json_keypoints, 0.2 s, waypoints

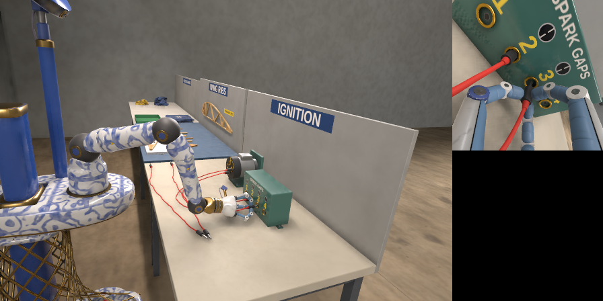R 702 -171 46, 98 0 -18, 8 -88 47, 14, tips 0 -15 133, 13 8 132, -13 8 133. Base. Camera 198 -1091 625, 35 89 -30, 93 -35 7
{"arm": {"points": [584.2, -170.4, 67.2, 700.9, -155.7, 38.0, 703.7, -185.8, 54.3], "thumb": [0.0, -15.2, 132.9], "index": [12.6, 7.7, 131.6], "middle": [-13.4, 8.0, 132.7]}, "base": [0.0, 0.0, 0.000]}

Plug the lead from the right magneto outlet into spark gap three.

{"arm": {"points": [584.5, -170.8, 67.1, 701.2, -156.3, 37.8, 704.0, -185.8, 53.7], "thumb": [0.0, -16.2, 132.9], "index": [13.6, 8.6, 132.8], "middle": [-11.2, 6.7, 132.5]}, "base": [0.2, 0.0, 0.000]}
